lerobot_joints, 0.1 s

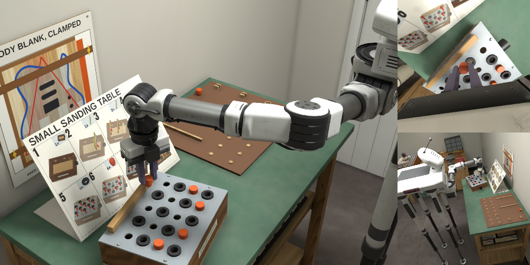R joints -88 101 95 77 78 88 33, 635 459 1008, 0 -1 -100, -36 -93 0, 22. Torso joints 688. Base. Camera 19 1117 1758, 47 -68 -57, -82 -57 0
{"j1.pos": -87.8, "j2.pos": 101.2, "j3.pos": 94.6, "j4.pos": 76.5, "j5.pos": 77.7, "j6.pos": 88.1, "j7.pos": 33.0, "grip.pos": 20, "t1.pos": 687.8, "forward.pos": 0.0, "left.pos": 0.0, "turn_left.pos": 0.0}

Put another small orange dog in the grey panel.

{"j1.pos": -88.0, "j2.pos": 100.3, "j3.pos": 95.2, "j4.pos": 68.2, "j5.pos": 78.3, "j6.pos": 88.5, "j7.pos": 38.9, "grip.pos": 0, "t1.pos": 687.7, "forward.pos": 0.0, "left.pos": 0.0, "turn_left.pos": 0.0}
